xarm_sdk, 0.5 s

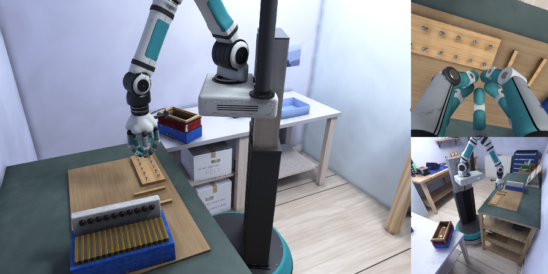R 344 317 980, 0 -1 -100, 16 99 -1, 16, tips 0 -16 147, 15 -5 146, 9 13 147, -10 13 147, -16 -5 147. Base. Camera 24 1250 1510, 10 -89 -44, -99 -10 -1
arm.set_servo_cartesian([343.8, 317.2, 979.9, -179.5, 0.0, 170.7])
arm.set_gripper_position(84)
arm.move_thumb(0.0, -15.7, 146.9)
arm.move_index(15.1, -5.1, 146.4)
arm.move_middle(9.1, 12.7, 147.1)
arm.move_ring(-9.6, 12.8, 146.8)
arm.move_little(-15.7, -5.1, 146.8)
base.move(0.0, 0.0, 0.0)

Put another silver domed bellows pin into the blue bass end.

arm.set_servo_cartesian([347.3, 313.1, 980.0, -179.7, -0.2, 170.6])
arm.set_gripper_position(83)
arm.move_thumb(0.0, -16.3, 146.5)
arm.move_index(14.9, -5.1, 146.4)
arm.move_middle(9.2, 12.6, 147.1)
arm.move_ring(-9.6, 12.6, 146.8)
arm.move_little(-15.6, -5.1, 147.3)
base.move(62.5, -101.8, 0.0)
